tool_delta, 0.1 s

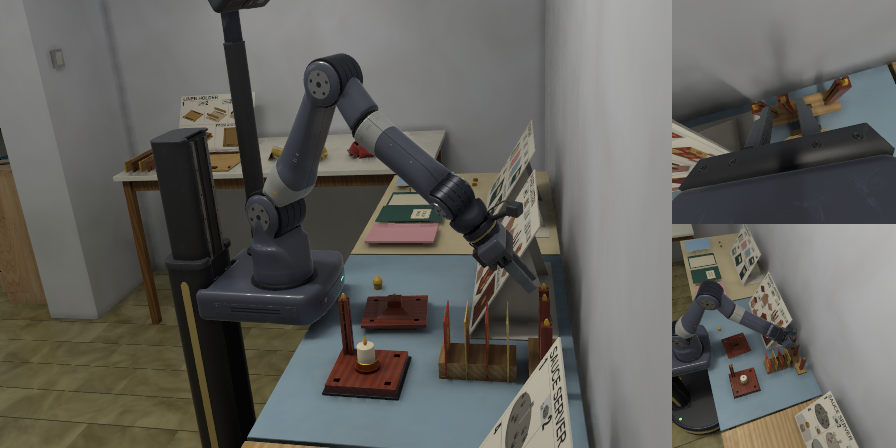R 318 586 1209, 61 77 -16, -24 -1 -97, 35. Base. Camera 777, -3 34 94, 100 10 0

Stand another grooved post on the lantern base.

R506500506500501500500 B500500500
